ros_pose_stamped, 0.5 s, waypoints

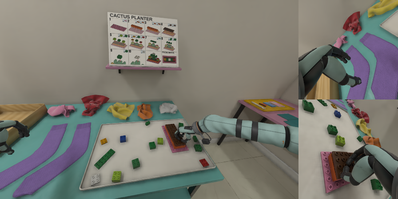R 508 -307 36, -5 11 -99, 77 64 4, 0, tips 15 30 90, 16 47 91, 5 37 53. L 520 336 186, 0 0 -100, -100 -8 0, 53, tips 13 -6 104, 18 -72 106, 3 -72 105. Base. Head -15 18. Camera 203 -23 506, 83 -24 -50, -25 -97 6
right_pose: {position: {x: 0.5079, y: -0.3071, z: 0.0363}, orientation: {x: -0.421, y: -0.905, z: -0.042, w: 0.045}}
right_gripper: {position: 0.0000}
right_thumb: {thumb_x: 0.0147, thumb_y: 0.0297, thumb_z: 0.0899}
right_index: {index_x: 0.0159, index_y: 0.0466, index_z: 0.0912}
right_middle: {middle_x: 0.0052, middle_y: 0.0374, middle_z: 0.0532}
left_pose: {position: {x: 0.5202, y: 0.3364, z: 0.1861}, orientation: {x: -0.735, y: 0.678, z: -0.001, w: 0.000}}
left_gripper: {position: 0.0529}
left_thumb: {thumb_x: 0.0126, thumb_y: -0.0063, thumb_z: 0.1044}
left_index: {index_x: 0.0178, index_y: -0.0717, index_z: 0.1056}
left_middle: {middle_x: 0.0034, middle_y: -0.0719, middle_z: 0.1053}
base: {forward: 0.0000, left: 0.0000, turn_left: 0.000}
head: {pan: -0.257, tilt: 0.310}

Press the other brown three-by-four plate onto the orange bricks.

right_pose: {position: {x: 0.5081, y: -0.3071, z: 0.0407}, orientation: {x: -0.421, y: -0.905, z: -0.039, w: 0.048}}
right_gripper: {position: 0.0011}
right_thumb: {thumb_x: 0.0146, thumb_y: 0.0281, thumb_z: 0.0902}
right_index: {index_x: 0.0157, index_y: 0.0479, index_z: 0.0915}
right_middle: {middle_x: 0.0052, middle_y: 0.0374, middle_z: 0.0539}
left_pose: {position: {x: 0.5226, y: 0.3358, z: 0.1853}, orientation: {x: -0.735, y: 0.678, z: 0.000, w: 0.001}}
left_gripper: {position: 0.0530}
left_thumb: {thumb_x: 0.0128, thumb_y: -0.0070, thumb_z: 0.1048}
left_index: {index_x: 0.0177, index_y: -0.0722, index_z: 0.1056}
left_middle: {middle_x: 0.0035, middle_y: -0.0721, middle_z: 0.1053}
base: {forward: 0.0002, left: 0.0000, turn_left: 0.000}
head: {pan: -0.257, tilt: 0.311}
